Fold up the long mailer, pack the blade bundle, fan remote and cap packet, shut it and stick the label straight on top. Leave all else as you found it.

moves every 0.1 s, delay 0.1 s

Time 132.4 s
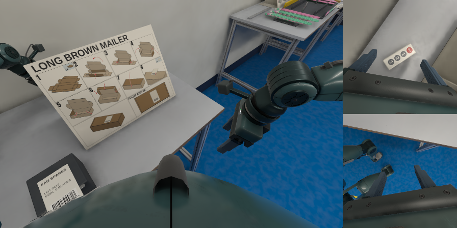C549 R541595313476597510539501592069e623523285 L392608386520588543590500457107e387537290 E500550

hold
hold
L503511501
L505522502500501500500
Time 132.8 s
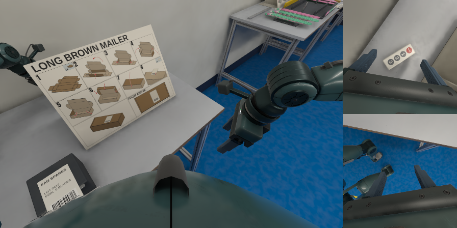C549 R541595313476597510539501592069e623523286 L392609386520588543590500457107e387538291 E500550

L504526502
L502522501
L500519500
L500517500
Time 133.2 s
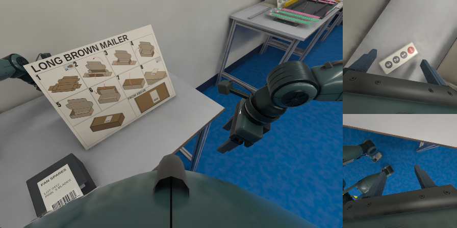C549 R541595313476597510539501592069e623523285 L393619386521588542590500456107e390543293 E500550

L500511500499501501500
hold
L500500500500500500500
L500500500500500500460
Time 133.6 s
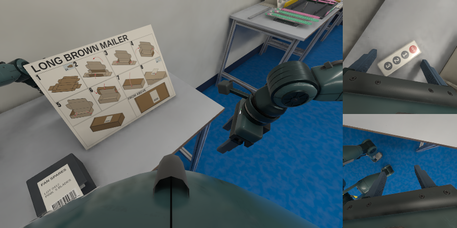C549 R541595313476597510539501592069e623523285 L393622386521589542589500455107e391545294 E500550

L500500500500500500460
L500500500500500500460
L500500500500500500460
L500500500500500500460
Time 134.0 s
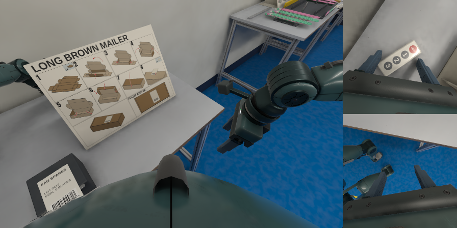C549 R541595313476597510539501592069e623523285 L393622386521589542589500455075e391545294 E500550

L500500500500500500460
L500500500500500500460
L500500500500500500490
L500500500500500500490
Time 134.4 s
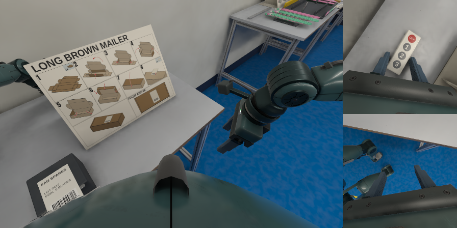C549 R541595313476597510539501592069e623523285 L393622386521589542589500455046e391545294 E500550

L501500500500500500476
hold
L500500500
hold
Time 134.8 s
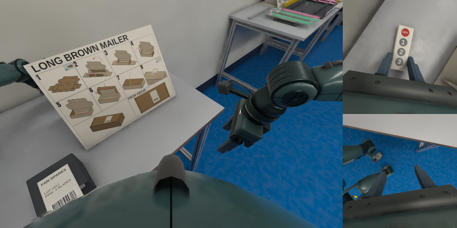C549 R541595313476597510539501592069e623523285 L393622386521589542589500455037e391545294 E500550

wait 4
L499500500
hold
hold
hold
L502477499e494483497
L504455498500501500500e489469491
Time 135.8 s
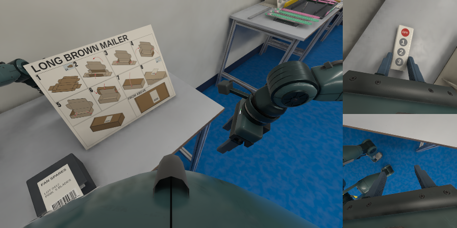C549 R541595313476597510539501592069e623523285 L393622386521589541589500455037e390543293 E500550

L507442496500504500500
L511445493500506499500
L515445493500508499500
L516445492500508500500e494475489
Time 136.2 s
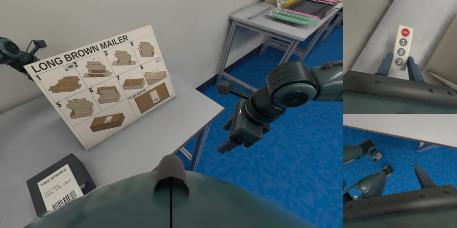C549 R541596313476597510539501592069e623523285 L396599384523588541587500450037e385531288 E500550

L517445491500509500500
L518446491500509499500
L518447490500510499500
L520448489500510500500e500481494
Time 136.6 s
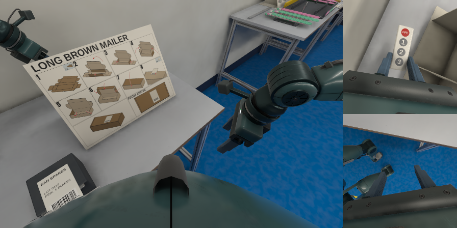C549 R541595313476597510539501592069e623523285 L403576381528588538580500440037e384523284 E500550

L523450485500512500500e500482493
L527453480500513500500e500482494
L531460474500515500500
L534467469500517500500
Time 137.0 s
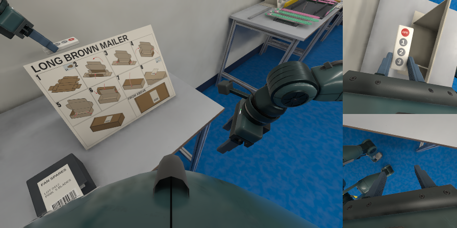C549 R541595313476597510539501592069e623523285 L413556374534588532568501427037e383516281 E500550

L538479463500519499500
L539488460500520499500
L540499457499520500500
L539506457499519500500e493502488
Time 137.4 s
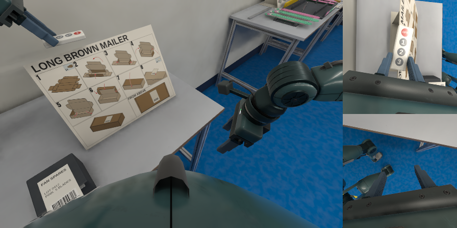C549 R541595313476597510539501592069e623523285 L428548358541588523547501412037e380516275 E500550

L538513456500518499500e493504488
L537517457500518499500e494505490
L536520457500518499500
L536520458500517500500
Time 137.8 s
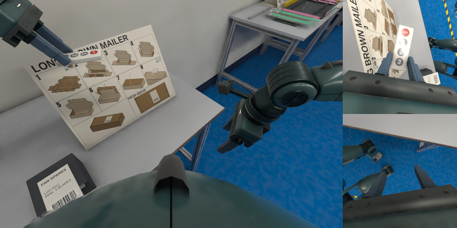C549 R541595313476597510539501592069e623523285 L444553340545588511522501402037e378517271 E500550

L536521458500517500500
L535520458499517500500
L535520458499517499500
L533519460500516499500e503498506
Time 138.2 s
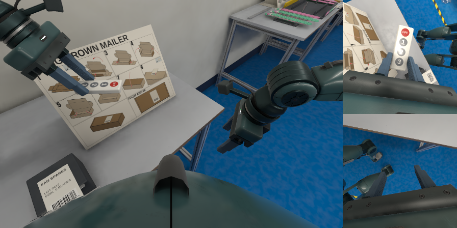C549 R541595313476597510539501592069e623523285 L458562323546589499498500400037e377519272 E500550

L521512474500511499500e503497505
hold
hold
L500500501
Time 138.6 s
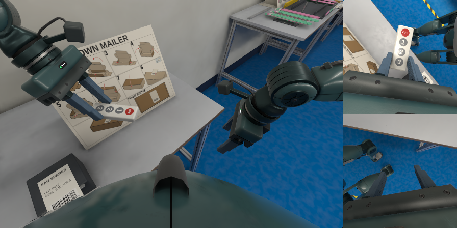C549 R541595313476597510539501592069e623523285 L466566314547588493485500401037e378519273 E500550

L500500500
B499502503
B498506509
B496511516
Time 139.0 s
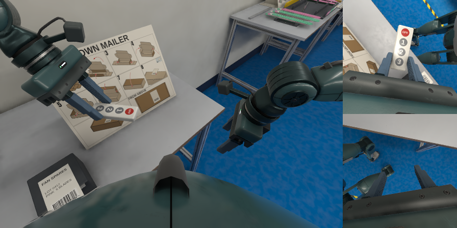C549 R541596313476597510539501592069e623523285 L465566314547588493485500401037e378519273 E500550

B494515523
B492519529
B490523535
B488527540
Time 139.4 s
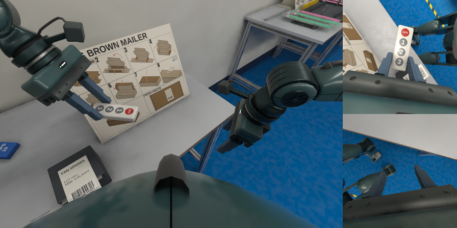C549 R541596313476597510539501592069e623523285 L465566314547588493485500401037e378519273 E500550

B487530545
B486532550
B485534553
B484536556
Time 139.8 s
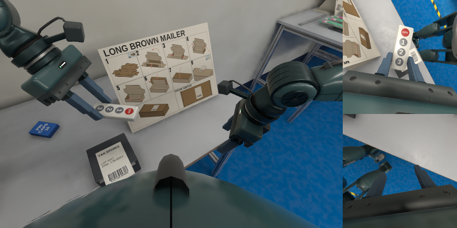C549 R541596313476597509539501592069e623523285 L465566314547588493485500401037e378519273 E500550

B483538558
B483539560
B483539560
B483539560
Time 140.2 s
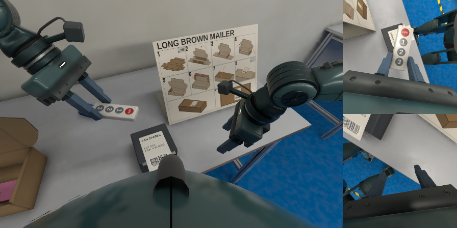C549 R541595313476597509539501592069e623523285 L466566314547588493485500401037e378519273 E500550

B483538559
B483537557
B484535554
B486533551
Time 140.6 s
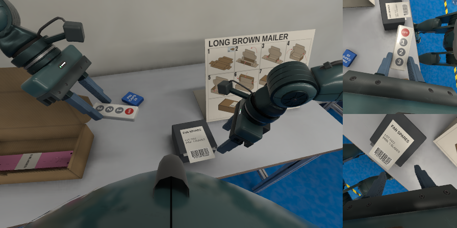C549 R541595313476597510539501592069e624523286 L466566314547588493485500401037e378519273 E500550

B487531547
B488528542
B490524537
B492520532
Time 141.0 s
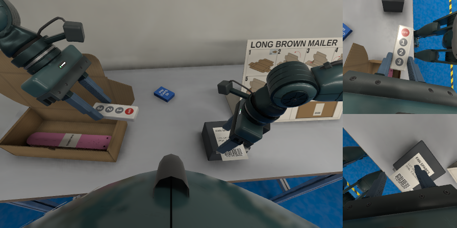C549 R541595313476597510539501592069e624523286 L466566314547588493485500401037e378519273 E500550

B493517526
B495513519
B497508512
hold
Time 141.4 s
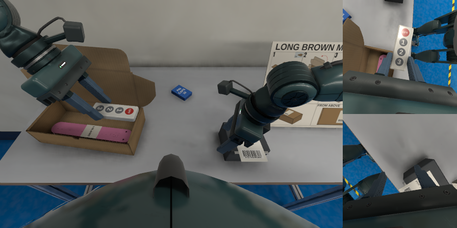C549 R541595313476597510539500592069e624523286 L466566314547588493485500401037e378519273 E500550

hold
hold
hold
hold
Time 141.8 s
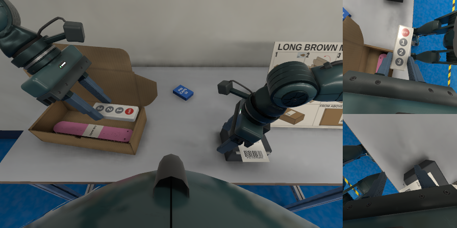C549 R541595313476597510539501592069e623523285 L465566314547588493485500401037e378519273 E500550

R494503519501502501512 L483512508
R489506538502505503500 L466524515
R485508548502506503500 L457531520
R485508548502506503500e482503522 L457530519
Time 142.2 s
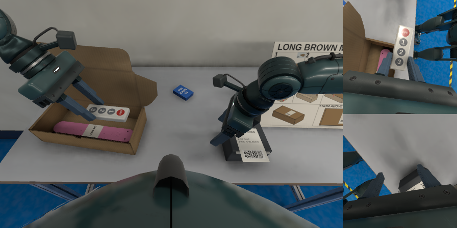C549 R538598325474596513544500590081e619524291 L455574319547588493485500401037e375525269 E500550

R486508547502506504500e479503522 L458529519
R486508547502506504500e480504520 L458530519
R486508548503506504500 L458531519
R486508548503506504500 L458530519e499506499
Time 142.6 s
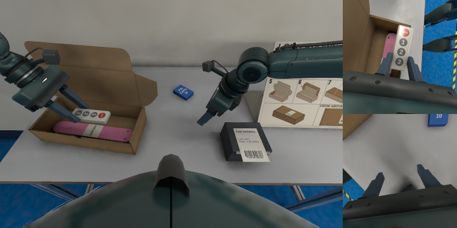C549 R532601345471594518551500586081e610526300 L437586327547588493485500401037e373529265 E500550

R486507548503506503500 L458530519e501504504
R485507548503506503500 L459531519501500501500e502505507
R485508548503505504500 L459533518e503506509
R486508548503506504500 L461533518
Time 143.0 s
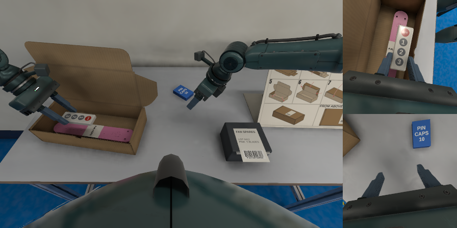C549 R526605364468592523558499582081e600531308 L420599334547588493485500401037e374532268 E500550

R487507548502506504500 L470537514
R486508548502506503500 L480539510
R486508548503506503500 L489534505
R487507544503506503500e464514512 L496523502500499501516
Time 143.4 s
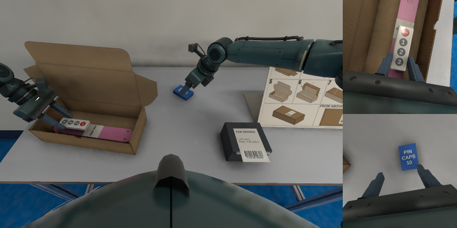C549 R521608384466590528564500577081e587538314 L411615339547588493485500401037e376536273 E500550

R492504528 L500512500
R497501511
hold
hold
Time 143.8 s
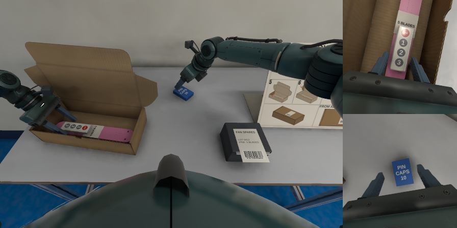C549 R519610391465589531567500575081e580541316 L411618339547588493485500401053e377537275 E500550

hold
R500510501501500501500 L500486500
R501520502 L500472499500500500487
R501524501 L502465497
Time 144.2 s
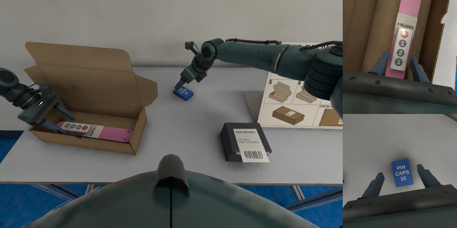C549 R519614391465588531567500575081e580544316 L411613339546588493485500401052e376536273 E500550

R500520501 L504467493
R499519500 L508471487
R500518500500501500462 L511475481
R500512501 L514479476
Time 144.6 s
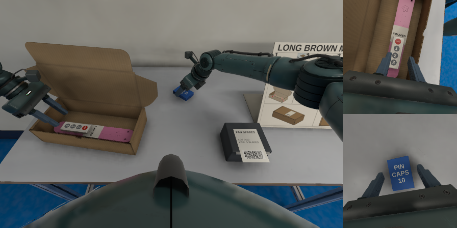C549 R519622392465588532567500574080e578549316 L413600334546588493486500401040e373533265 E500550

L513483475
L509490484
R500500500
L501500500
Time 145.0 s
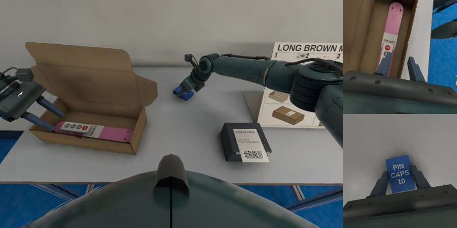C549 R519623392465588532567500574054e578550316 L417596327546588493486500401040e371534259 E500550

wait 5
R501501500
hold
hold
hold
R500482489500499500500
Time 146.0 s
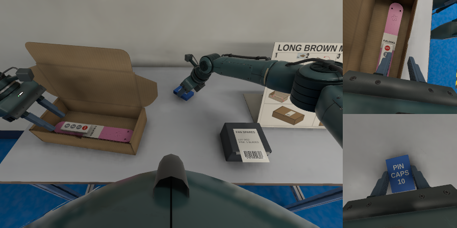C549 R519623392465588532567500574053e578550316 L417596327546588493485500401040e371534259 E500550

R498464477500498500500e526468497
R496459463500497500500
R494470450499497500500 L500500499
R494477444499497500500
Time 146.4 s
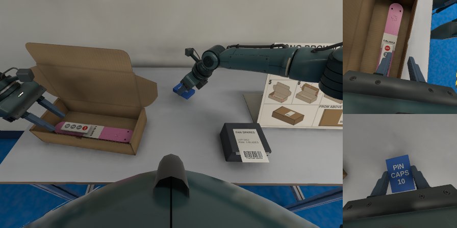C549 R518610378464588531565500576053e590538313 L417596327546588493485500401040e371534259 E500550

R494479442499496500500e525475488
R493480442499496500500e521476488
R492481441499496500500e516479489
R490482442500495500500 Le501497500
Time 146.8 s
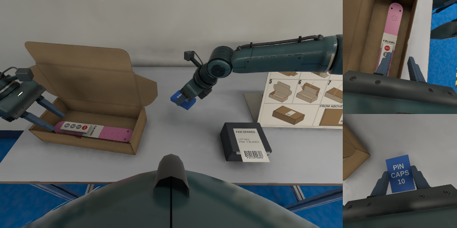C549 R515601355462588529561500579053e599527308 L417595327546588493485500401040e371534259 E500550

R485483443500494500500
R477484446499492500500
R468487451499490499500
R456492462499488499500
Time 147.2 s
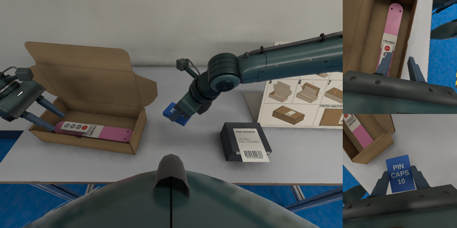C549 R505594333460588525552500585053e598522308 L417595327546588493485500401040e371533259 E500550

R448497475500487500500e456496519
R443502490500487500500e449500519
R441505501500487500500e447507517
R441508508500487501500e446515514
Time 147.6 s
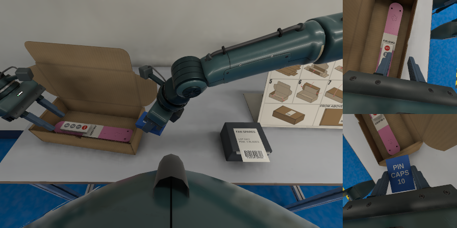C549 R483594328457589517536500593053e578523316 L417595327546588493485500401040e371533259 E500550

R442511511500487501500e448519510
R444516512500488501500e448524506
R449524512500489501500e450529502
R464537509501492501500e464532499 Le500503500
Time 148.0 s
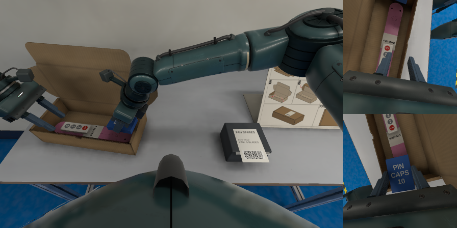C549 R460602332454589508519501598053e556532318 L417596327546588493485500401040e371533259 E500550

R481547506501496501500e476534498
R494541503e489526498 Le500497501
R500528502500500500519e496517498
R501513502e497507499
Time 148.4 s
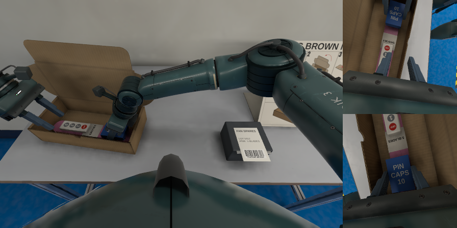C549 R455617333454588507515500599058e550543317 L417595327546588493485500401040e371532259 E500550

R501507500500500500500
hold
hold
hold
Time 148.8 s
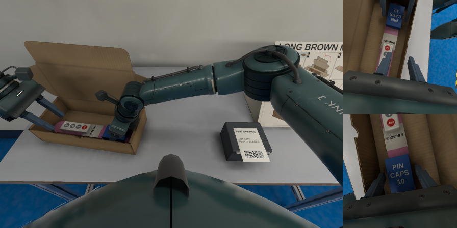C549 R455618333453588507515500599072e549543317 L417595327546588493485500401040e371532259 E500550

hold
R504478499
R511457497500500500468
R523450493e529464503
R534457489
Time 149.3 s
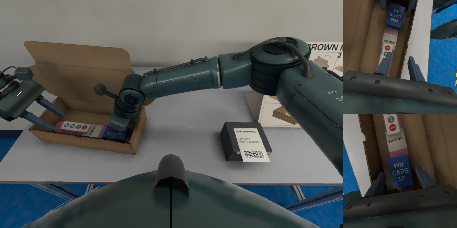C549 R458607332453588507515500599066e556535319 L417595327546588493485500401040e371532259 E500550

R542463488
R545467489500499499500
R548470496500499498500
R551473503499499498500e547484488
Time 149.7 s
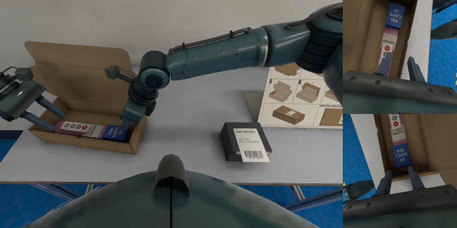C549 R475592328454588507514499599040e575525317 L417595327546588493485500401040e371532259 E500550

R552477511499498497500e547486485
R552480516499497496500
R551483520500497496500
R551485523500498496500
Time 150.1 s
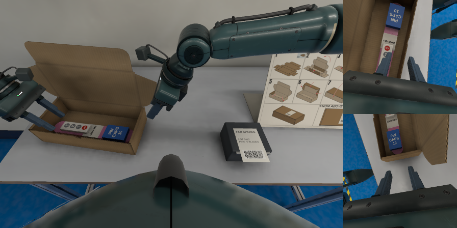C549 R496582333457590505512500599040e593521310 L417595327546588493485500401040e371532259 E500550

R551486526499498496500
R550487528499497496500e524497485
R549488529500497495500
R549489530500497495500
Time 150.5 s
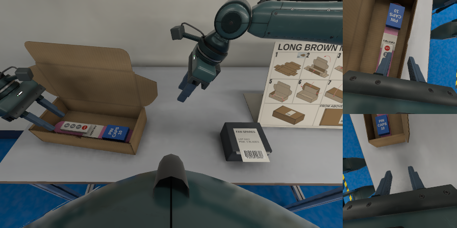C549 R517577343462592503508500600040e604520304 L417595327546588493485500401040e371532259 E500550

R549489530499497495500
R549490530499497495500
R548489530500497495500e505496495
R548489531500498495500
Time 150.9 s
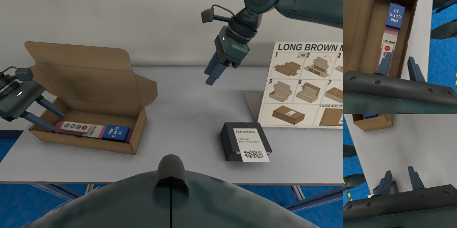C549 R538572355468595500504501600040e608521301 L417595327546588493485500401040e371532259 E500550

R548489531500498495500
R545490529500497496500
R529494518500498497500
R511498507
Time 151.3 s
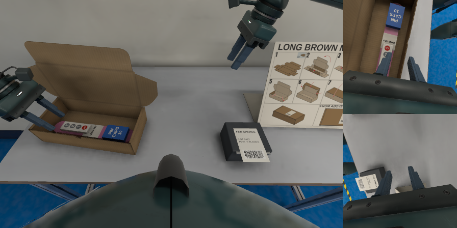C549 R557568367473596499500501600040e607520302 L417595327546588493485500401040e371532259 E500550

hold
hold
hold
hold
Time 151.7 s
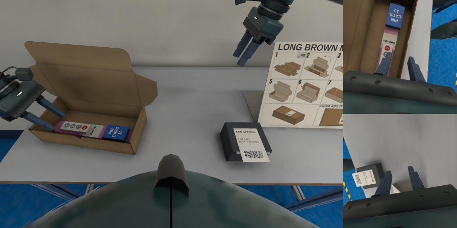C549 R558568367474597499500501600040e607520302 L417595327546588493485500401040e371532259 E500550

hold
R499499500
hold
R499500500
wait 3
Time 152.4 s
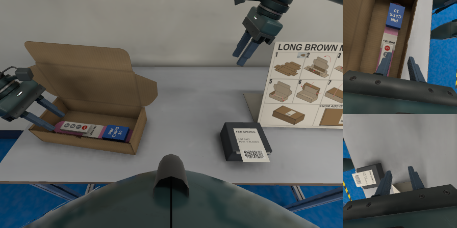C549 R558567367474597499500501600040e606520302 L417595327546588493485500401040e371532259 E500550

B500503499
B499507498
B498512497
B497515496
B497519495
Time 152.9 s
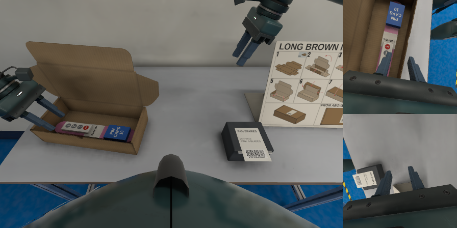C549 R558568367474597499500501600040e606520302 L417595327546588493485500401040e370532259 E500550

B497522494
B497525494
B496528493
B495531492
